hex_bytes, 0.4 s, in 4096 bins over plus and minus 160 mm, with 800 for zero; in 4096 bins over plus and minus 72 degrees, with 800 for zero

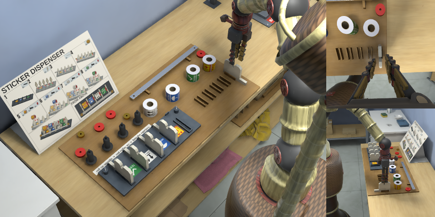R 291 1368 1337, 1 100 1, 68 -1 73, 30. Base. Camera 1492, 0 79 62, 100 1 0

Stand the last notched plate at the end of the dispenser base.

8168009B6806804800FF5800800800
